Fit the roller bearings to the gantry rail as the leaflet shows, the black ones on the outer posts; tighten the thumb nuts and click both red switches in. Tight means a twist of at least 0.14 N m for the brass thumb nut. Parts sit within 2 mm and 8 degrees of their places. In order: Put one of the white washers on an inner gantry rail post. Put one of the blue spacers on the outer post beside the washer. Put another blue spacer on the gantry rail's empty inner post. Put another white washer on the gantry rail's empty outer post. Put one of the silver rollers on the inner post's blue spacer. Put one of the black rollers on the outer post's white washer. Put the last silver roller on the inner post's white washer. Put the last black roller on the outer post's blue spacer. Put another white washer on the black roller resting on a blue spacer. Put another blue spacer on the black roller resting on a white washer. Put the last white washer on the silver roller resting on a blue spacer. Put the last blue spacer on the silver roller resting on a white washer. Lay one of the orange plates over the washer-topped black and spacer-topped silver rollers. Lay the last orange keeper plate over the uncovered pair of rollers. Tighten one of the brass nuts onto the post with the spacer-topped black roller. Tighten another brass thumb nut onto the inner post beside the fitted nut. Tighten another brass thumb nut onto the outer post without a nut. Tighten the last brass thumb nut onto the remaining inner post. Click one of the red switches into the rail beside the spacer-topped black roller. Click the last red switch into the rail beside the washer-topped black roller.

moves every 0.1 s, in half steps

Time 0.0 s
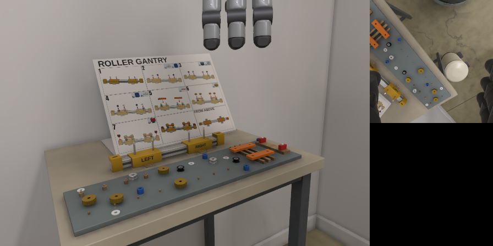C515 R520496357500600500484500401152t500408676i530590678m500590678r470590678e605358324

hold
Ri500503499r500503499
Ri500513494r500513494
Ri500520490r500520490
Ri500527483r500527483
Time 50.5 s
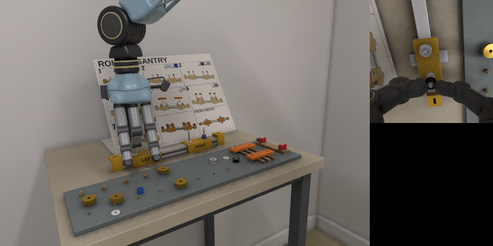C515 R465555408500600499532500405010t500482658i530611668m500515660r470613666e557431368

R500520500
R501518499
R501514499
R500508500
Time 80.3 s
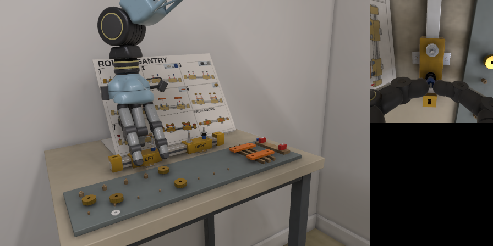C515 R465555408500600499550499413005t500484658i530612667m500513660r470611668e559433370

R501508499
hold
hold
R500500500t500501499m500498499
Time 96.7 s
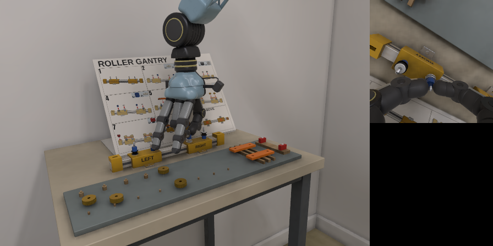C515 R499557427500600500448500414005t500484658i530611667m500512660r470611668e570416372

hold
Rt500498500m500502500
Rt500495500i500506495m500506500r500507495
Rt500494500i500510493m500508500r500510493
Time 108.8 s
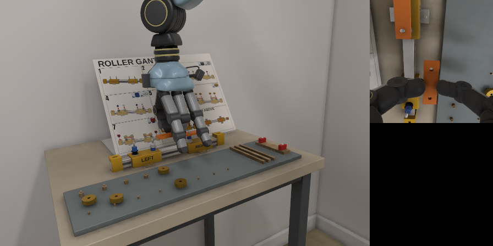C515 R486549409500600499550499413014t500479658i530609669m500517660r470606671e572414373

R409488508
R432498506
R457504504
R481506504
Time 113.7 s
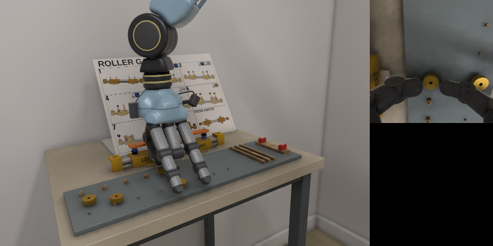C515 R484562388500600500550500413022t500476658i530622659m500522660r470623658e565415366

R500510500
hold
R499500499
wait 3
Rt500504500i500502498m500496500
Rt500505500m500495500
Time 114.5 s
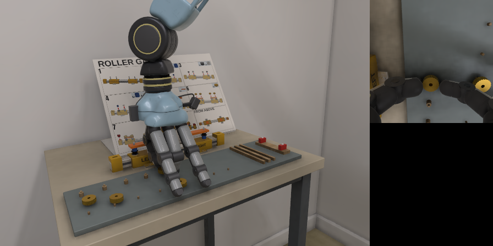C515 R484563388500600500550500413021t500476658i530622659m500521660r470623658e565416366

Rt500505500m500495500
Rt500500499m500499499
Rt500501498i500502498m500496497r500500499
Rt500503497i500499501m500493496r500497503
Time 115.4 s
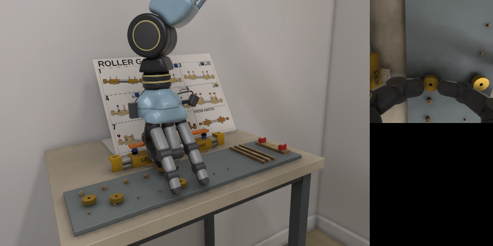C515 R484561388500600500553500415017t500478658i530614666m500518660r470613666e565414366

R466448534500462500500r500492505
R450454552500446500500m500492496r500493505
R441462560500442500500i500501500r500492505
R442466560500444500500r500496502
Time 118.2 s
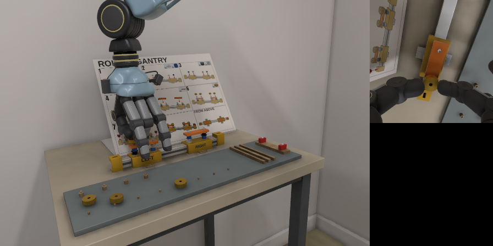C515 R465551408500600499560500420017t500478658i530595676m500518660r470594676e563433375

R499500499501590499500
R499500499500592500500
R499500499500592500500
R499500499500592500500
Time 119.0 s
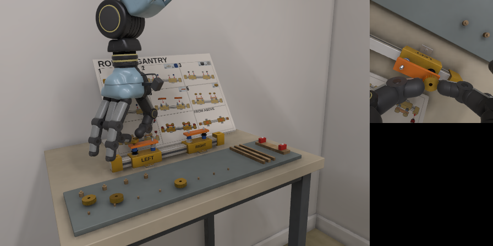C515 R465551408500600500435500424017t500478658i530595676m500518660r470594676e556428365

R499500501500592500500e486496480
R499500501501592499500
R497500503503592500500
R497500503503594500500
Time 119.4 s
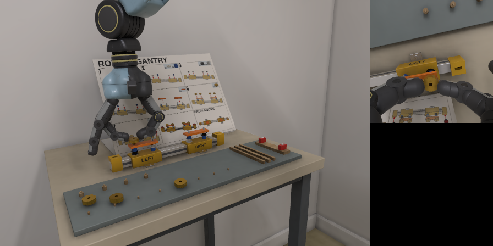C515 R464551408500600500404500474017t500478658i530595676m500518660r470594676e553427359

R497500503500584500500
R500500503500548500500
R500500503500516500500
hold
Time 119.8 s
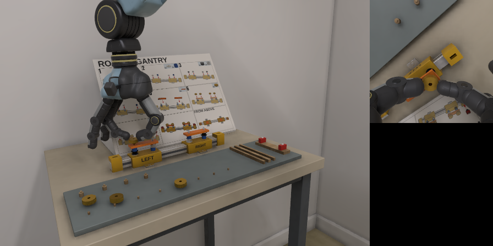C515 R464551408500600500402500522017t500478658i530595676m500518660r470594676e551427356

hold
R499500501500492500500t500504498m500495498
R499500501500482500500t500501500m500499500
R500502500500452500500t500499500m500501500
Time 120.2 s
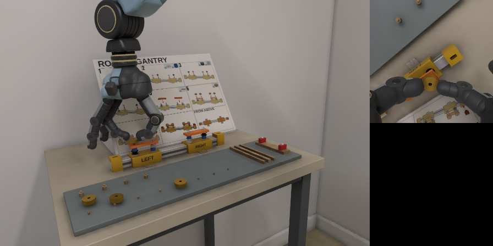C515 R464551408500600500401500517017t500477659i530595676m500518660r470594676e551427357

R501502499500420500500
R502500496499404501500t500499500m500502500
R501500499499404501500t500498500m500502500
R501500499500404500500t500497500m500503500
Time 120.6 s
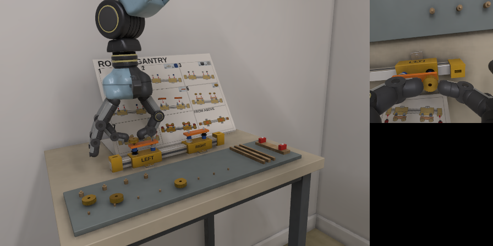C515 R464551407500600500411499455020t500476659i530595676m500519660r470594676e555427362

R503500500500406500500t500499500i500510495r500510495
R501500499500408500500i500517491r500517491
R501500501500410500500i500517490r500517490
R501500501500410500500i500516489r500516489
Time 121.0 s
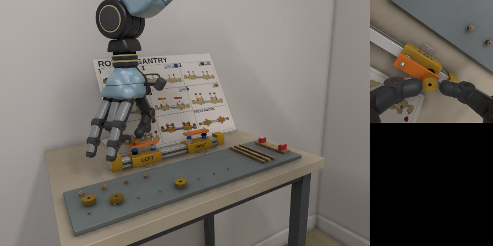C515 R464551407500600500459500409023t500475658i530609668m500521660r470609669e558429367

R501500501500410500500i500513490r500514490
R503498500500410500500i500510493r500511492
R501498501500410500500t500501500i500506495e519514529
R500500500499408501500r500502498
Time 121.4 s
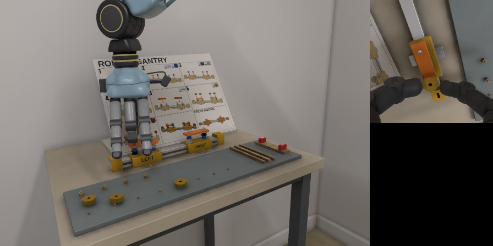C515 R465551408500600500525500403023t500475659i530623658m500522660r470623658e561431372

R500502503497408500500i500501499
R501502501500410500500i500501499r500502498
R499498501500412500500r500503497
R500498500500412500500
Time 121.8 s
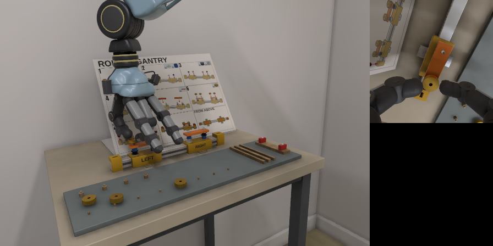C515 R465551408500600500580500440022t500476658i530624657m500522660r470622659e564435376

R501500501500436500500
R500502500499470501500
hold
hold
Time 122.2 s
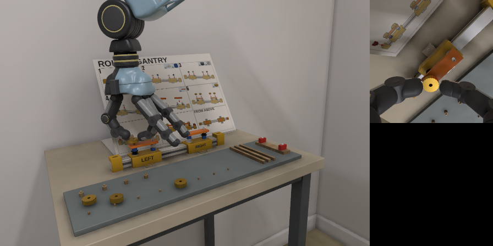C515 R465551408500600499594500466022t500476658i530624657m500522660r470622659e566436378

Rm500499500r500502498
R501500499500504500500t500504500m500496500
R500500500500506500500t500505500m500495500
R499498499500514500500t500505500m500495500r500503497
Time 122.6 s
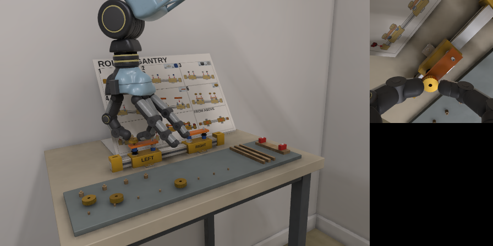C515 R465551408500600499593500464018t500477659i530624657m500519660r470621660e566436378

R501500499501526499500t500500499m500499499
R501500499501552499500t500501498i500498502m500496498r500502498
R500500497500576500500t500502497i500495504m500494497r500499500
R499500499500588500500t500503498i500493506r500498502
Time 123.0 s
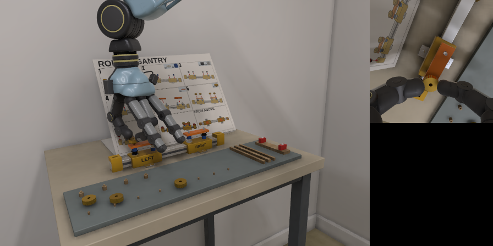C515 R465551408500600500575500433017t500478658i530622659m500518660r470619662e564434376

R499500499500590500500t500504498i500492506m500493497r500497503
R499500499501590499500t500505498i500492506r500497502
R499500499501590499500i500492506m500492496r500495504
R499500499500590500500i500492505r500494504e489490483
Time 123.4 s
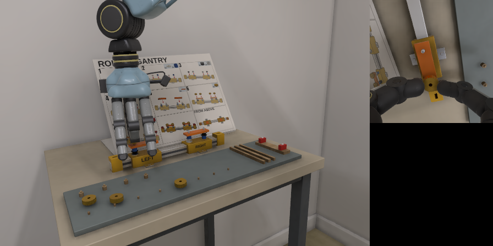C515 R465551408500600500517500401017t500478658i530613666m500518660r470614666e561431371

R499500499500592500500t500505497i500492505r500493505
R499500499500592500500i500492505
R499500499501592499500i500492505r500495503
R497500500500592500500i500492504r500498501
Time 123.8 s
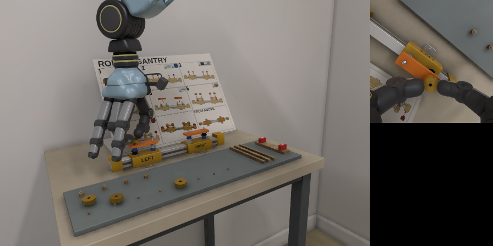C515 R465551407500600500451500413017t500478658i530603672m500518660r470607671e558429367

R497500500500594500500i500493504
R497500500500594500500i500494503m500492496r500498501
R497500500501592499500
R499500501501592499500r500496502
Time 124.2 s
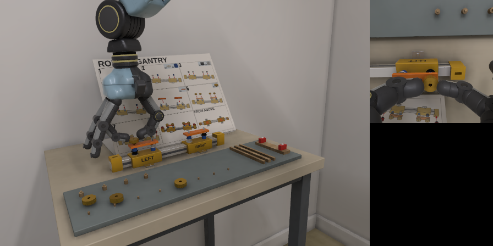C515 R464551407500600499410500456017t500478658i530596676m500518660r470605672e554428361

R499500501501592501500
R499500501501586501500r500497502
R499500501500554500500r500497501
R499500501500520500500
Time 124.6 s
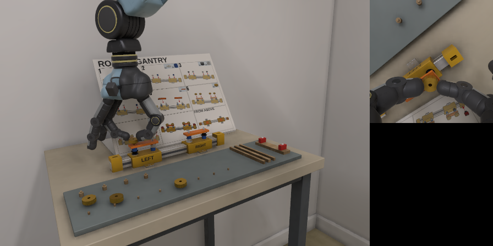C515 R464551408500600500402500520017t500477658i530595676m500518660r470600674e551427356

hold
Rr500497501
Rt500504498m500494497
R500500500500492500500t500502499m500498499r500499500
R500500500500482500500t500499500m500501500r500502499
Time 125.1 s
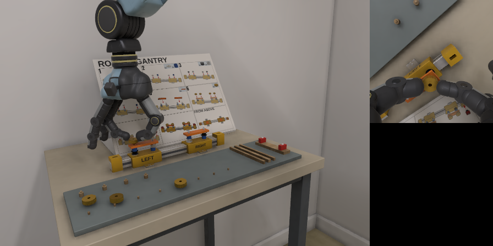C515 R464551408500600500402500520017t500477658i530595676m500517660r470596675e551427356

R500500500500452500500
R501500499500422500500t500498500m500502500
R501500499500406500500m500502500
R503500500500404500500t500498500i500504498m500503500r500504498
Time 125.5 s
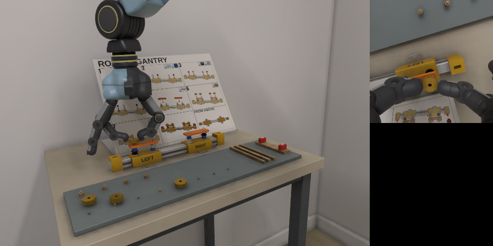C515 R464551407500600500404500472020t500476658i530595676m500519660r470598674e554427360

R501500499500406500500t500499500i500516491r500513492
R503500500500408500500t500501500i500522487m500502500r500516490
R501500499500408500500t500501500i500519488r500515490
R501500501500408500500i500514490r500511492e520512530
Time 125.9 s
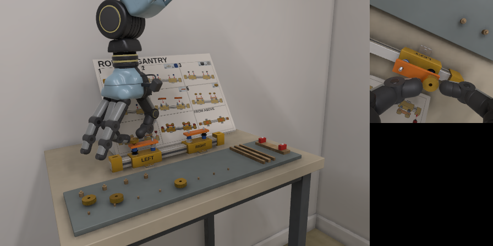C515 R465551407500600500444500417022t500476658i530615665m500521660r470614665e557428365

R501500501500408500500i500508493r500508494
R501500501500410500500i500505495r500506495
R500498500499410499500i500503497r500505496
R500498500499410499500
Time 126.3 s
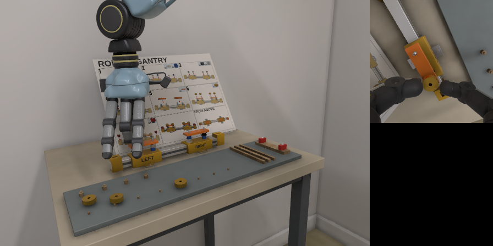C515 R465551407500600500509500400022t500476658i530620661m500522660r470623658e561431371

R501500501499410501500i500505496
R501502501499410501500i500505496
R501500501500410500500i500503497
R499500501500410500500
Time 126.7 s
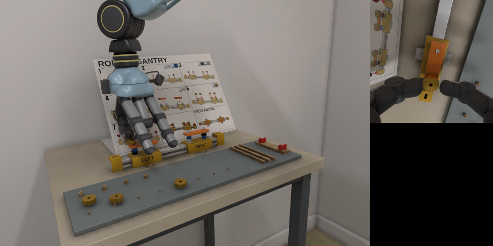C515 R465551408500600500569500427022t500476658i530624658m500522660r470625657e564434375

R500500500499412501500i500502498
R501500501499436501500
R500500500500470500500
hold
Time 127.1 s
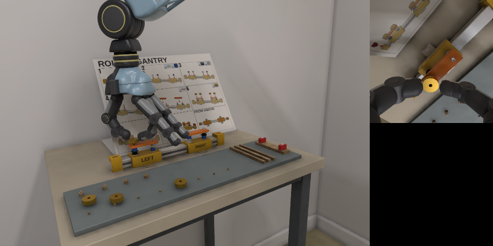C515 R465551408500600500594500466022t500476658i530623659m500522660r470625657e565436378

hold
Ri500502498
R501500501500504500500t500504500m500496500
R500500500500506500500t500505500m500495500
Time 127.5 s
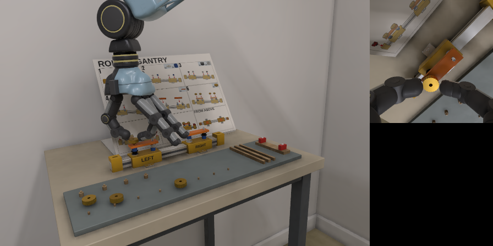C515 R465551408500600500594499465021t500477658i530622659m500521660r470625657e565436378

R500500500500514500500t500505500m500495500
R501500499500528500500t500499500m500499500
R500500497500552500500t500501498i500502498m500496498r500499501
R500500497500576500500t500503497i500499501m500494496r500494505
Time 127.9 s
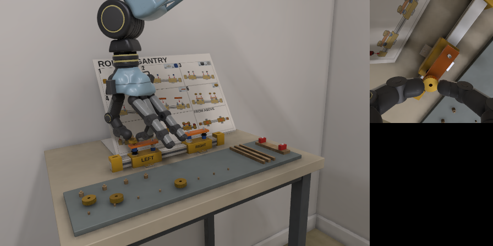C515 R465551408500600500584500445017t500478658i530622660m500518660r470624657e564435376

R500500497500588500500i500495504m500494497r500493506e491488487
R500500497500588500500t500505498i500493505m500493497r500492506
R499500499501588499500i500492506m500492497r500492506
R499500499501590499500i500492506r500492506
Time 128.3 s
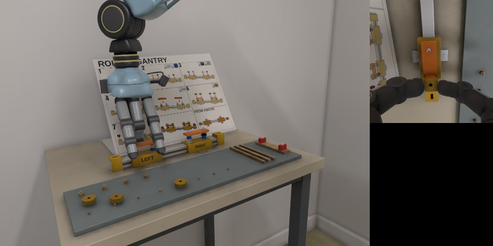C515 R465551408500600500534500406017t500478658i530614665m500518660r470615664e562432373

R499500499500592500500i500492505m500492496r500492505
R499500499500592500500i500493505r500492505
R499500499500592500500i500494503r500492505
R499500499501592499500i500495503r500492505
